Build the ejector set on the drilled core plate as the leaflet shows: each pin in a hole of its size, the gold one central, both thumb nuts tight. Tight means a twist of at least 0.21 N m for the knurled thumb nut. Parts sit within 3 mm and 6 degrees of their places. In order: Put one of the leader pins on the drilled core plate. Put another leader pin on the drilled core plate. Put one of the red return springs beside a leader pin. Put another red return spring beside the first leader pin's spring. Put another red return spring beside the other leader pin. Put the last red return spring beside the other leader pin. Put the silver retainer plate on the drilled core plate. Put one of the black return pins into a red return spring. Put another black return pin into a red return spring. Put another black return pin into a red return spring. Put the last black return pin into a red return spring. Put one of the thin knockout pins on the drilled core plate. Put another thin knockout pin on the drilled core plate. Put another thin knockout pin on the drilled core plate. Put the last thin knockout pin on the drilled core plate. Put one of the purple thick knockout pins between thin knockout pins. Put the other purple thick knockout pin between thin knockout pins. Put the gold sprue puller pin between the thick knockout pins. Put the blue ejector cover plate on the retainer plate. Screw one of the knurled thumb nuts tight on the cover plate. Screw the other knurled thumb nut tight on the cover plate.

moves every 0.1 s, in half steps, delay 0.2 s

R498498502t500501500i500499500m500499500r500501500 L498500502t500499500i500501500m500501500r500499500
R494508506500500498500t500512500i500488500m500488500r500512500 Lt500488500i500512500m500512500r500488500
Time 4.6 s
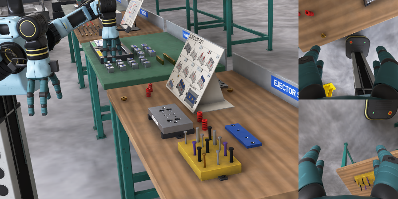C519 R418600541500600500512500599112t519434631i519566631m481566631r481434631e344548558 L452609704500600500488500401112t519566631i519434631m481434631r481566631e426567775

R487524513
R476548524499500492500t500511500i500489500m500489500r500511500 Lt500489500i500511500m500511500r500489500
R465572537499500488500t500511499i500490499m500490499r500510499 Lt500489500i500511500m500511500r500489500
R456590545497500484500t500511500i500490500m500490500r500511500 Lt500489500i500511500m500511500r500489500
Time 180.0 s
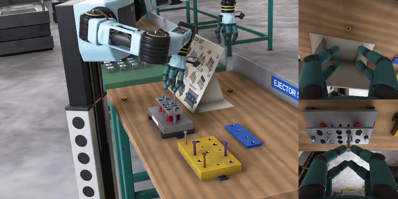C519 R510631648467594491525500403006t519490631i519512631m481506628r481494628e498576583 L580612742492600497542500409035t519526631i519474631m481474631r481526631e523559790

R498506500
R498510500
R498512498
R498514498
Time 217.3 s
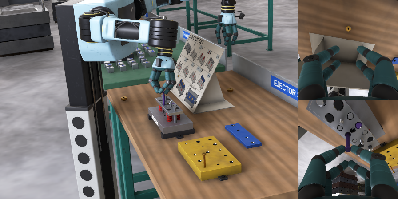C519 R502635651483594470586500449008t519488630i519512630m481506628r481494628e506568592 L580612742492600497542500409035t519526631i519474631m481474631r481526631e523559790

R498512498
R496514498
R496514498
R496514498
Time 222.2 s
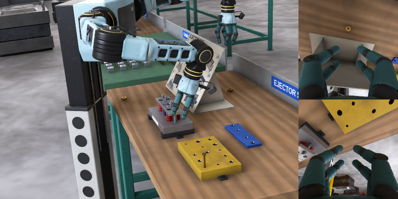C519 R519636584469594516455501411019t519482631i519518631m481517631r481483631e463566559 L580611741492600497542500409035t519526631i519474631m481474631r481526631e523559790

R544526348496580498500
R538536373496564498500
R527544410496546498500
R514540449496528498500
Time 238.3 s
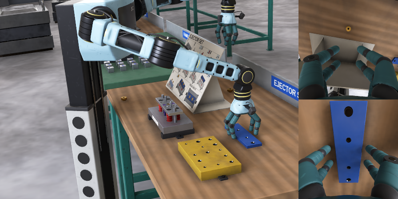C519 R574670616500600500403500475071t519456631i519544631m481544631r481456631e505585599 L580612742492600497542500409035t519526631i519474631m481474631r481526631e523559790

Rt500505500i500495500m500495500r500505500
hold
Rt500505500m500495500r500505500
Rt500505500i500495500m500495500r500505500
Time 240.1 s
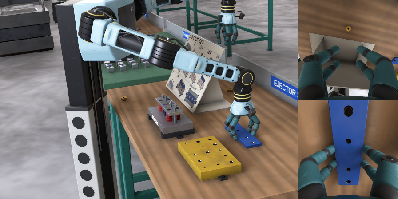C519 R574671616500600500403500475051t519467630i519535631m481534631r481467631e505585599 L580612742492600497542500409035t519526631i519474631m481474631r481526631e523559790

R421410544
R389400563
R369404572e462440427
R362410577e468448444
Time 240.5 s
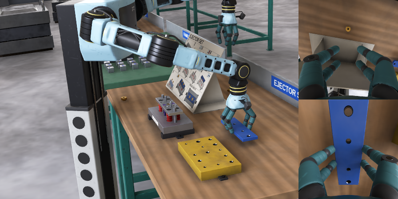C519 R564659622501600499403501475051t519467630i519535631m481534631r481467631e501577587 L580612741492600497542500409035t519526631i519474631m481474631r481526631e523559791

R358420579e475458462
R358424579e480466473
R356426579e487466483
R356428581
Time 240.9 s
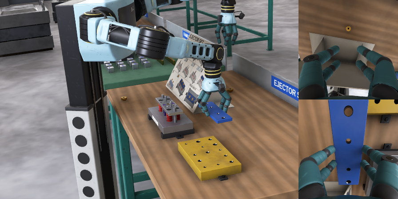C519 R542647635501600499403501475051t519467630i519535631m481534631r481467631e495569578 L580612741492600496542500409035t519526631i519474631m481474631r481526631e523559790

R356436581
R364448577
R379466566500500504500
R411492547
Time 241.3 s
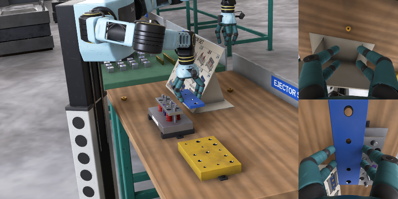C519 R522638647501600500403501475051t519467630i519535631m481534631r481467631e495565578 L580612741492600497542500409035t519526631i519474631m481474631r481526631e523559790

R444514528
R473518514
R488512505
hold
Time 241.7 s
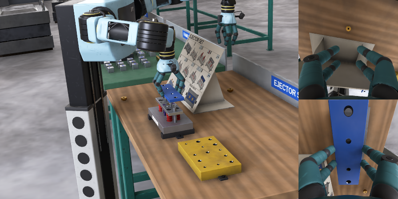C519 R508638655500600500403500475051t519467630i519535631m481534631r481467631e498567581 L580612742492600497542500409035t519526631i519474631m481474631r481526631e523559790

hold
hold
hold
R498498498
R500500498500498500500
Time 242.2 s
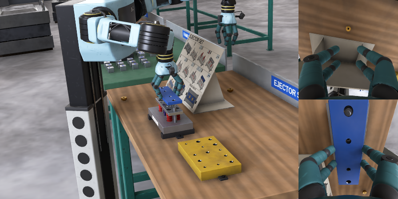C519 R508639655500600500403500475051t519467630i519535631m481534631r481467631e498568581 L580612742492600497542500409035t519526631i519474631m481474631r481526631e523559790

R500502498
R498500500
R498500500
R496500500
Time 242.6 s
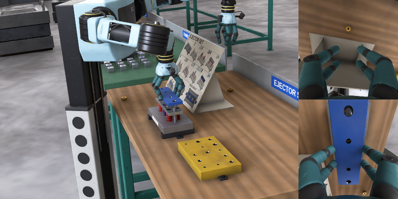C519 R508640655499600500403499474051t519467630i519535631m481534631r481467631e498569581 L580612741492600497542500409035t519526631i519474631m481474631r481526631e523559790

R496500498
R496502498
R498502498
R498504498
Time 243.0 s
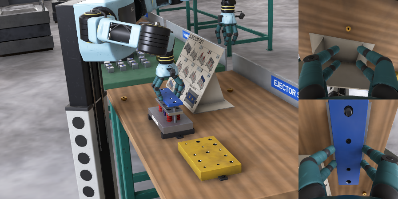C519 R508642655499600500403499474051t519467630i519535631m481534631r481467631e498569581 L580612742492600497542500409035t519526631i519474631m481474631r481526631e523559790

R498504500
R496506500
R496506500
R498506498
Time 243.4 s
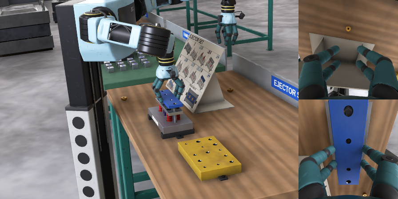C519 R508643655499600500403499474051t519467630i519535631m481534631r481467631e498570582 L580612742492600497542500409035t519526631i519474631m481474631r481526631e523559790

R498506498
R498506498
R498506498
R496506500
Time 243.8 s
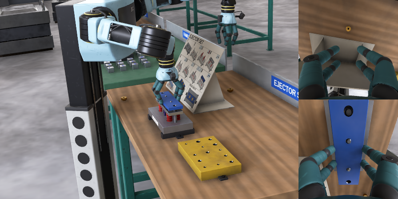C519 R508645655499600500403499474051t519467630i519535631m481534631r481467631e498571582 L580612742492600497542500409035t519526631i519474631m481474631r481526631e523559790

R496502500
R496500500
hold
hold
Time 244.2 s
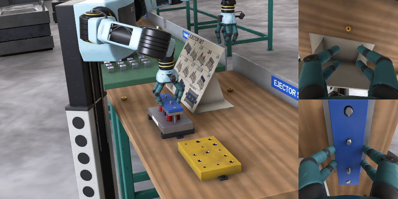C519 R508647655499600500403499474051t519467630i519535631m481534631r481467631e498572582 L580612742492600497542500409035t519526631i519474631m481474631r481526631e523559790

hold
R498500498t500511498i500481496m500481496r500519496 L498524496500488500500
Rt500501500i500501500m500501500r500501500 L500554494500472500500
Rt500498500i500502500m500502500r500498500 L501596492500446500500
Rt500496500i500504500m500504500r500496500 L503624492500422500500
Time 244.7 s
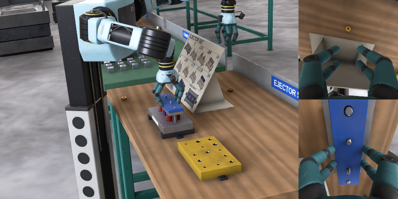C519 R508647655500600500403500474052t519466630i519535631m481535631r481466631e498572582 L580613741492600496544500410035t519526631i519474631m481474631r481526631e524560790

Rt500491500i500507500m500507500r500492500 L505640490500404498500
R498496498i500507500m500507500r500492500 L507646491500396498500e513534487
R498480496i500504500m500504500r500494500 L510650493500396498500e519532481
R495460488r500498500e493472487 L510648493500402498500e522538474
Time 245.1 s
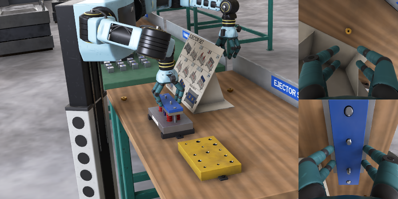C519 R508647655500600500403500474065t519460631i519541631m481540631r481461631e498572582 L581633740494600494577501437036t519526631i519474631m481474631r481526631e525565789

R493440462502500500500 L508630497500424498500e520538474
R490428429502500502500 L504600498500450498500
R486426395504500502500 L500562498500474496500
R482428373504500502500
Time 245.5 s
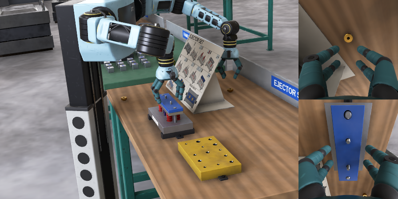C519 R508641652500600500403500474070t519457631i519543631m481543631r481457631e494567577 L583657739497600491598501482036t519526631i519474631m481474631r481526631e529571785

R479434359506500502500
R479438355
R475440354504500504500
R469442354504500504500
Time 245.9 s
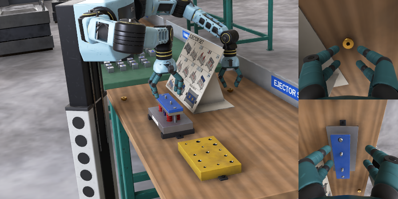C519 R506629632500600504403500474070t519457631i519543631m481543631r481457631e469561561 L584662739499600491600500490036t519526631i519474631m481474631r481526631e529572784

R459442355506500504500
R449442358506500504500
R437440362506500504500
R428440369e356530537
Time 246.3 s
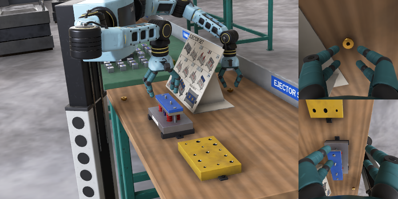C519 R500618605498600508403500474070t519456631i519543631m481543631r481457631e438562557 L584662739499600491600500490036t519526631i519474631m481474631r481526631e529572784

R418442374504500502500
R414444378504500502500
R413446382504500504500
R415448388504500504500e427502544
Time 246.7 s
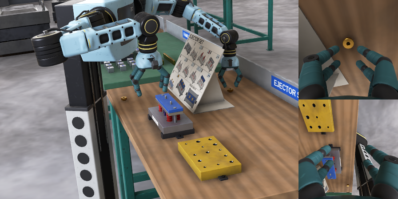C519 R490610587498599511403501474070t519456631i519543631m481543631r481457631e415568564 L584662739499600491600500490036t519526631i519474631m481474631r481526631e529572784

R428456405e450488532
R444466428e468474523
R467478456
R482488479
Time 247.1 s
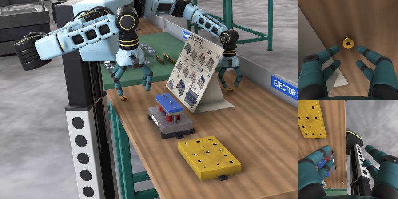C519 R477602570498599514403501475070t519456631i519543631m481543631r481457631e404568571 L584662739499600491600500490036t519526631i519474631m481474631r481526631e529573784

hold
hold
hold
L498506500
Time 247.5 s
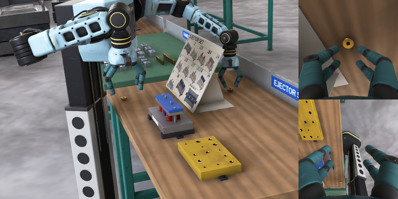C519 R474600566497599514403500474070t519456631i519543631m481543631r481457631e403566571 L584662739499600491600500490036t519526631i519474631m481474631r481526631e529572784

L498516500
L498528500
L498534502
L498534502
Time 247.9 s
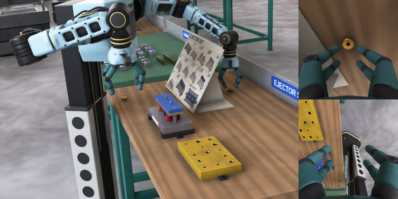C519 R474600566497599513403500474070t519456631i519543631m481543631r481457631e403566571 L584664739499600491600500490036t519526631i519474631m481474631r481526631e530573783

L498528500
hold
L498508500
hold
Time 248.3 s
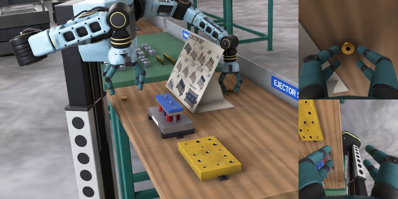C519 R474600566497599513403500474070t519456631i519543631m481543631r481457631e403566571 L584669739499600491600500490036t519526631i519474631m481474631r481526631e530575782

Lt500495500i500505500m500505500r500495500
hold
Lt500495500i500505500m500505500r500495500
Lt500498499i500503499m500503499r500497499
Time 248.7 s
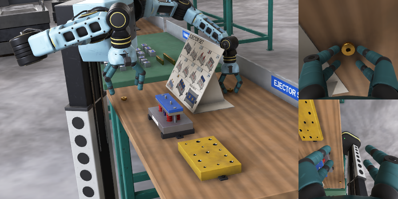C519 R474600566497599513403500474070t519456631i519543631m481543631r481457631e403566571 L584670739499600491600500490029t519522631i519477631m481477631r481523631e530575782

Lt500495499i500509498m500509498r500491498
Lt500491497i500515495m500514495r500486495
Lt500490497i500516495m500515495r500485495
Lt500489497i500516495m500511496r500489496
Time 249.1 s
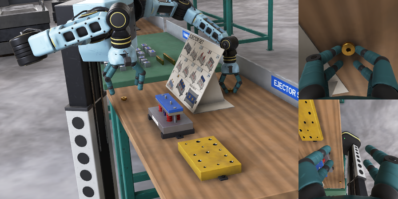C519 R474600566497599513403500474070t519456631i519543631m481543631r481457631e403566571 L584670739499600491600500490022t519519630i519481631m481488628r481512628e530575782

hold
Li500516494
hold
hold
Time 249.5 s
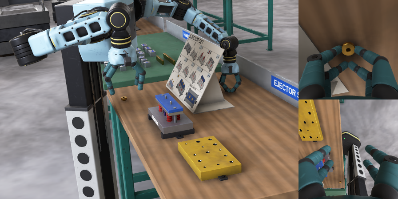C519 R474600566497599513403500474070t519456631i519543631m481543631r481457631e403566571 L584670739499600491600500490021t519518630i519481631m481493626r481507626e530575782

L500476502500498500500
L500448502
L506406502500494500500
L510374505500492500500
L516350505500488502500
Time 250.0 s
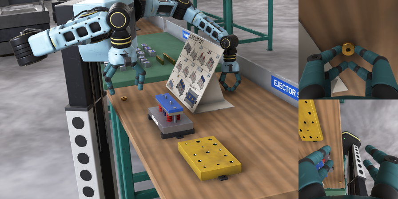C519 R474600566497599513403500474070t519456631i519543631m481543631r481457631e403566571 L584663739500600491600499491021t519518630i519481631m481493627r481507626e529573784

L518336505500486502500
L518332505500484502500e493452513
L519330507502484502500e492452507
L516332505500484502500e500454500
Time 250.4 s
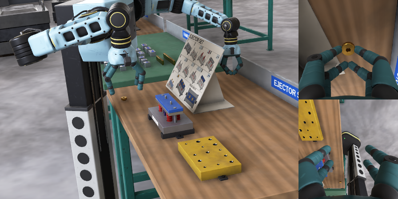C519 R474600566497599513403500474070t519456631i519543631m481543631r481457631e403566571 L587638739501600491600499499021t519518630i519481631m481493627r481507626e526566788

L514334499500482502500e504456494
L501346486500482502500
L485364467500482502500
L463388443502484502500
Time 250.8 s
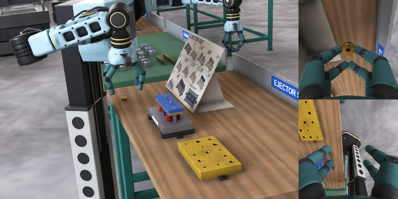C519 R474600566497599513403500474070t519456631i519543631m481543631r481457631e403566571 L590614740501600491600500507021t519518630i519481631m481493627r481507626e526558788

L442412420502484500500
L422440398500482500500
L407462383500480500500
L400482373500478502500
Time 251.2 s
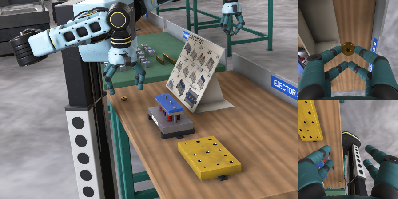C519 R474600566497599513403500474070t519456631i519543631m481543631r481457631e403566571 L584597730502600492599499517021t519518630i519481631m481493627r481507626e527554786

L396494370500478502500e533478455
L393500368498478502500e538474443
L394504370498478502500e539470435
L392506370498480502500
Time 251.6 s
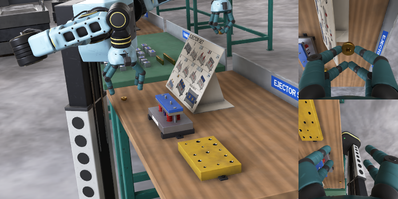C519 R474600566497599513403500474070t519456631i519543631m481543631r481457631e403566571 L568593710503600493596499529021t519518630i519481631m481493627r481507626e532551779

L392508370498480502500
L392514370498480502500
L392520372498480502500
L392530374498480502500
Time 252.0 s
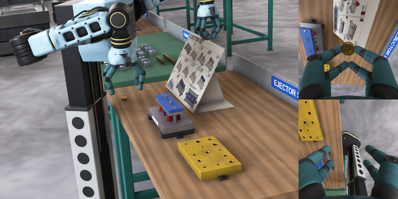C519 R474600566497599513403500474070t519456631i519543631m481543631r481457631e403566571 L549595686504600494591499541021t519518630i519481631m481493627r481507626e539546765

L392540376498480500500
L394552378496480500500e513492361
L397564384496482500500
L401578391496484502500
